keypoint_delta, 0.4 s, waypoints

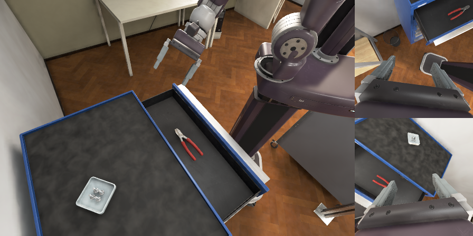R -1 382 450, -48 73 -48, -88 -42 23, 94. L 493 429 67, -43 90 -1, 5 3 100, 94. Camera 724, 4 81 58, 100 -5 0

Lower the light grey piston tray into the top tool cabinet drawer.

R490504486505501500503505500 L500499500
